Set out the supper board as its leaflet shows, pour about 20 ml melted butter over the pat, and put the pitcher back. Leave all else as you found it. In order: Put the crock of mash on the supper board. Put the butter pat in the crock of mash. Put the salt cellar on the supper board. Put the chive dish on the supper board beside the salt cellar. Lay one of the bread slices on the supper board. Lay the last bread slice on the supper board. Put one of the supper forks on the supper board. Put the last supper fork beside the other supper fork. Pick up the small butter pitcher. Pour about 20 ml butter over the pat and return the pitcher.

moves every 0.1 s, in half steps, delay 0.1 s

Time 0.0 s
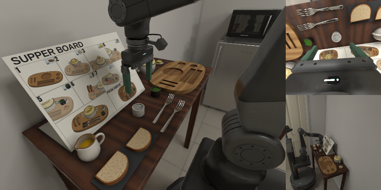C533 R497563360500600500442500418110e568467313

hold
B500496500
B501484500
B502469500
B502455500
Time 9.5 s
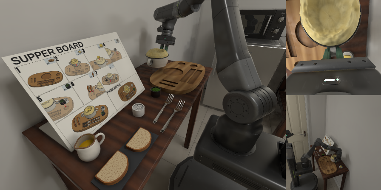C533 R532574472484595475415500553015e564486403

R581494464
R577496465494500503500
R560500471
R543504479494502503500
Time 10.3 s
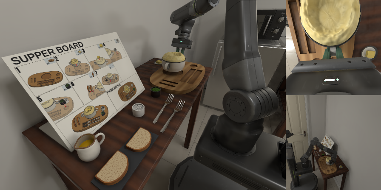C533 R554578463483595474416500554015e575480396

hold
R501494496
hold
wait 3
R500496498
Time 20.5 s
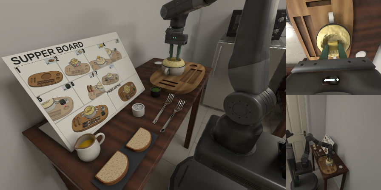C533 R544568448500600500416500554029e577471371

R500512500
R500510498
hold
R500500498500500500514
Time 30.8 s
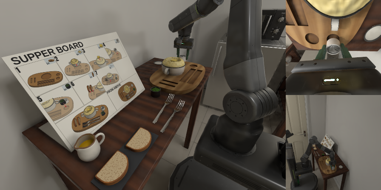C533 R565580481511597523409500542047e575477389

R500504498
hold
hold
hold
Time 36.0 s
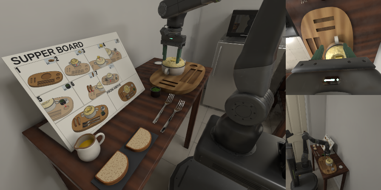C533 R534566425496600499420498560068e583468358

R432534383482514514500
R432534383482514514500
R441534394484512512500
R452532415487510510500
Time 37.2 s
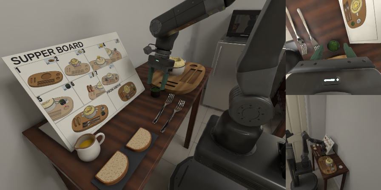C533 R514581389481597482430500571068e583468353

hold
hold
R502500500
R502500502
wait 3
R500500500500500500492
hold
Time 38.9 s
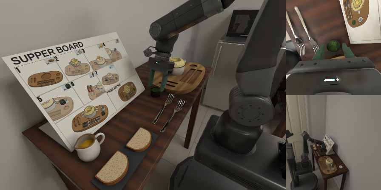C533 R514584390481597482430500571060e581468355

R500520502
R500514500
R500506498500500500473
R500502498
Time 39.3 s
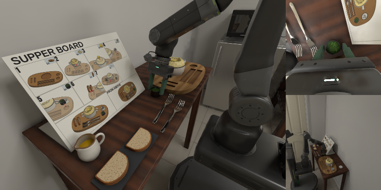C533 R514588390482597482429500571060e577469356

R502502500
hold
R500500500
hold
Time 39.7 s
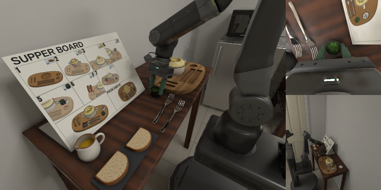C533 R514589390482597482429500571047e577469356

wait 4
R500496500
R502488500
R504480502500502500500
R513466512500508500500
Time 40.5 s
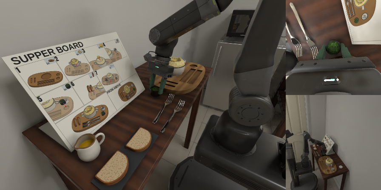C533 R514587390481597482430500571047e579468356

R523452525500516500500
R539444545500528500500
R552444563500540500500
R565444579500550500500
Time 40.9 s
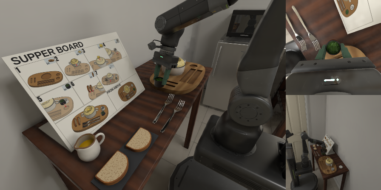C533 R520577398479597485442500581047e586468353

R572442588500556500500
R579440593500560498500
R583442595500562498500
R584454599500564498500
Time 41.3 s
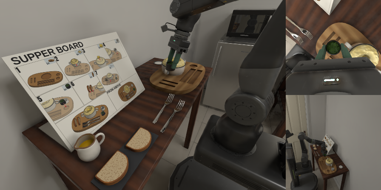C533 R536565416474596494480500598047e593467348

R586466604502564498500
R589480606502566498500
R591494606500568498500
R591512606500568498500
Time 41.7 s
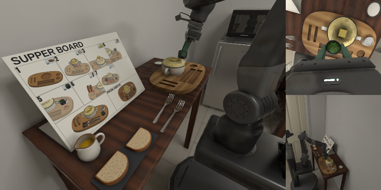C533 R555558438475596507527501596047e592467350

R588530602500564498500
R583552593502560498500
R574568584502556498500
R560572568502546498500
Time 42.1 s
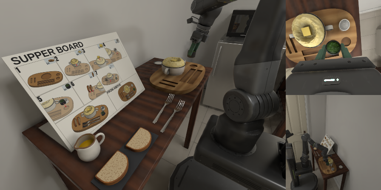C533 R575568461481597518571501570047e588469368

R546564552502534498500
R526548530502520500500
R512534514500510500500
R504522502
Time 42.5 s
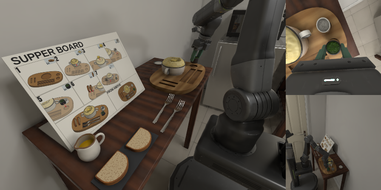C533 R581579469485597521582500557047e587472379

R500514500
R498506498
hold
hold
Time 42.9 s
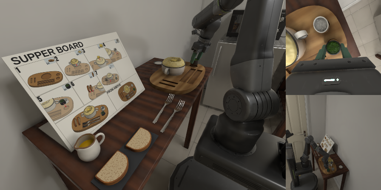C533 R581581469485597521582500557047e587472380

hold
hold
hold
hold
R498498498
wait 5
R501500496
R501502496
R498504498
R498506498
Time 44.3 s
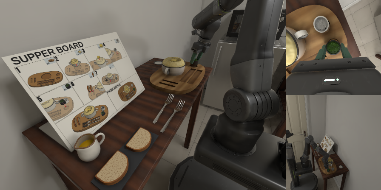C533 R581581469485597521582500557047e587472380

R500508498
R500510498
R500512498
R498512498
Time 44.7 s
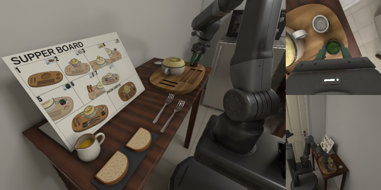C533 R581584469485597521582500557047e586473382

R500508498
R500504498
R500502498
hold
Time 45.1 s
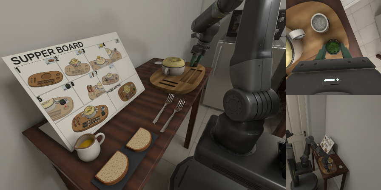C533 R581586469485597521582500557047e586473383

hold
R498500498500500500515
R498500498500500500511
hold
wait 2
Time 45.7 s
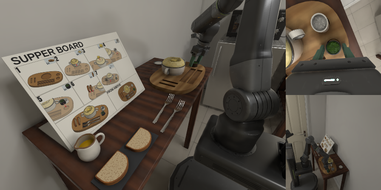C533 R581586469485597521582500557060e586473383

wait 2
R500496498
R500492498
R502484496
R503472492500498500500
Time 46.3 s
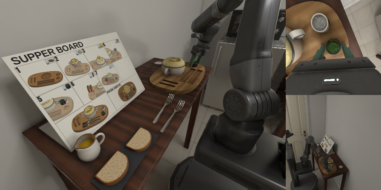C533 R581585469485597521582500557058e586473382

R504456486500496498500
R499450476501486494500
R493452463503470490500
R482460451502452486500
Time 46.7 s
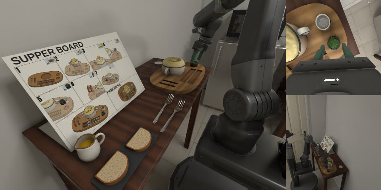C533 R582576465486597520577498563058e588470372

R475470444503438480500
R469478440503428476500
R468480437503424476500
R466478437503424478500
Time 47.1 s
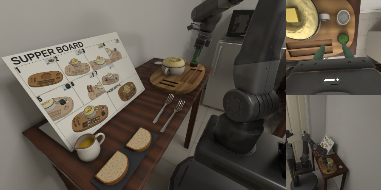C533 R576570453492598518538487591058e588468360

R466478437503426478500
R467480439503426478504
R467482439503424478500
R467484439503424478508
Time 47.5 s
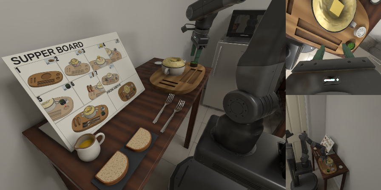C533 R570566442498598518489482598058e591467351

R467486441503424478500
R467492441503424478506
R467498441503424478500
R465504441503426478503
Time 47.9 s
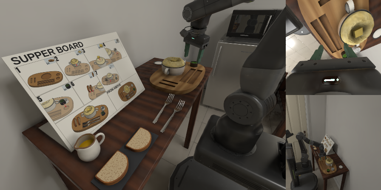C533 R562563428505598522429488570069e600468340

R465508443503426476500
R465510443503426476504
R467510445503426478500
R477506461502448486500
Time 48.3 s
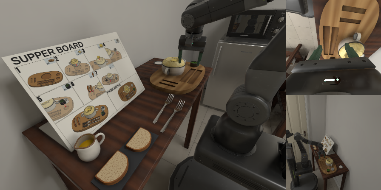C533 R555565415508596528402502521076e607469338

R490502485501478494500
hold
hold
hold
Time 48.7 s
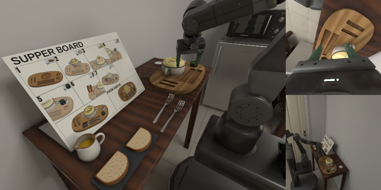C533 R553565412508595530400507505076e609469338

hold
hold
R500502502
hold
hold
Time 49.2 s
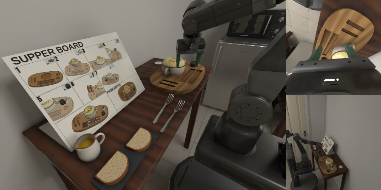C533 R553566412508595530400507505076e609469338

hold
R498500498
R494500497500496498500
R483500492501484494500
R468502486503470488500
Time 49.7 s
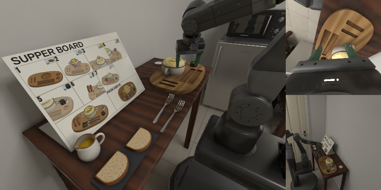C533 R552566412508595530400508502076e608469339

R450504480506452483500
R437504474507438479500
R430504467507432475500
R426504464507428473504
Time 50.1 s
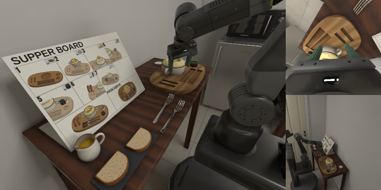C533 R541566407508592538408522466076e606468343

R428506465509428473500
R430508463509428473507
R434508461509428473500
R437508460509428473503
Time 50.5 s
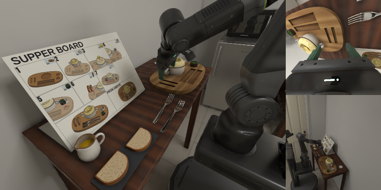C533 R524568397503587549450544425083e596467348

R441506456511428473500
R443508455514428471500
R447508453514430471500
R452508450514430471505
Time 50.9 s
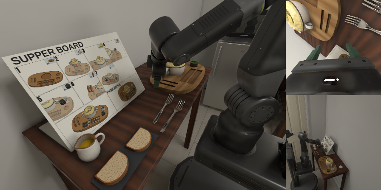C533 R513569389495583556498556417086e591467349

R456508446516430472500
R461508445518430472503
R465508441518432472500
R470508438520432472500
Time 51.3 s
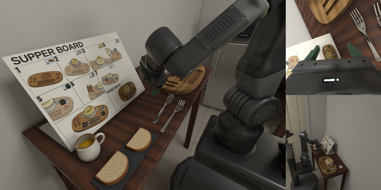C533 R504571377482578560550560437094e585468347

R474510436522432472500
R476510434522432472500
R481510431522432472500
R485510428523432475500
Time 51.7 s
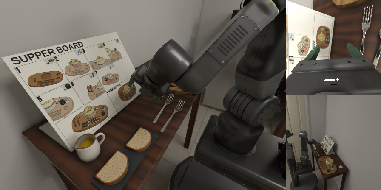C533 R498573361465573559585551488094e582468344

R489508426525432475500
R491510424527432475500
R494512421527432477500
R496512419529432477500
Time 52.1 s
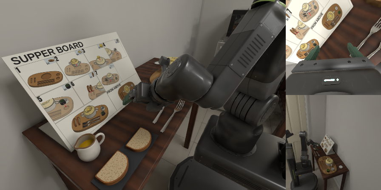C533 R496575346451569553587534535094e581468342

R498512421531434480500
R498512423531438482500
R500516434524446483500
R500518450520458488500
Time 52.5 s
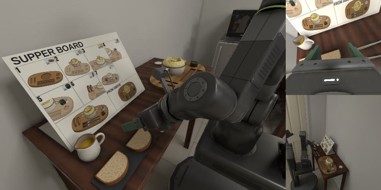C533 R496578329438566542563509577094e579469338

R502518472511476493500
R502518486504488497500
R501516496
R500512500
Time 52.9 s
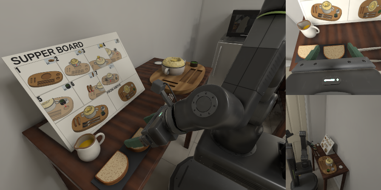C533 R496582323435566537549500587094e575470334

R500506502
hold
hold
R500500502
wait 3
